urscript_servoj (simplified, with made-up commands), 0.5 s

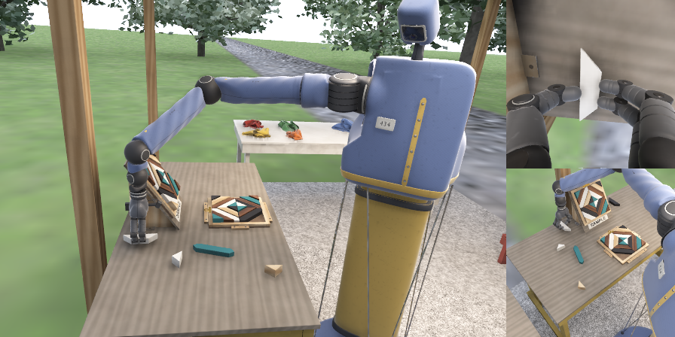R joints 77 79 -105 78 -63 2 51, 593 -836 871, 0 -1 -100, 76 64 -1, 26, tips 0 -26 159, 15 22 160, -15 22 160. Torso joints 863. Base. Camera 1479 119 1659, -83 -44 -35, -49 87 6
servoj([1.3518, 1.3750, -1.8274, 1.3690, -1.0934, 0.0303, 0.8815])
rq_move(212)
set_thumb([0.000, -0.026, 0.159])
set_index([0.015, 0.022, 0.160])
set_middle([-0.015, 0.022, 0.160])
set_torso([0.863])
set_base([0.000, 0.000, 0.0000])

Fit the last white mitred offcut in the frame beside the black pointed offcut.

servoj([1.3966, 1.3379, -1.8434, 1.3574, -1.1250, 0.0321, 0.9059])
rq_move(237)
set_thumb([0.000, -0.019, 0.156])
set_index([0.015, 0.017, 0.158])
set_middle([-0.015, 0.016, 0.158])
set_torso([0.861])
set_base([0.000, 0.000, 0.0002])
